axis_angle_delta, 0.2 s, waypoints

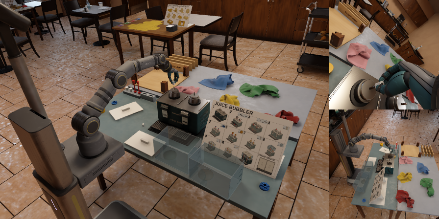R 700 -42 281, -1 -1 -100, 97 -25 -1, 7, tips 13 29 105, 17 49 105, 3 48 105. Base. Camera -411 -896 1005, 63 54 -55, 61 -79 -7

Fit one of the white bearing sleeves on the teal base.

position: 0.1 0.0 -0.6; rotation: 0.33 -0.35 0.88 0.6; gripper: 0.0; thumb: 0.0 0.4 -0.1; index: 0.1 -0.3 -0.1; middle: 0.0 -0.2 -0.1
